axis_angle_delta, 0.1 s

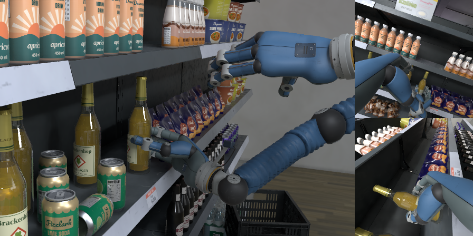R 932 95 106, 93 27 26, 28 -96 1, 62, tips 27 28 198, 38 116 200, 8 115 200, -22 113 194. L 608 232 319, 52 -66 -54, -85 -43 -29, 154, tips 26 17 196, 37 -167 199, 7 -168 200, -22 -169 194. Camera 493 1281 426, 26 -94 -20, -96 -28 5

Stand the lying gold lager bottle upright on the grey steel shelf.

right position: 0.2 0.0 0.2; rotation: 0.46 0.89 -0.02 0.8; gripper: 4.7; thumb: 0.3 3.1 -0.6; index: -0.1 -1.5 -0.3; middle: -0.1 -0.8 -0.2; ring: 0.1 -0.5 -0.1
left position: 0.2 0.0 -0.1
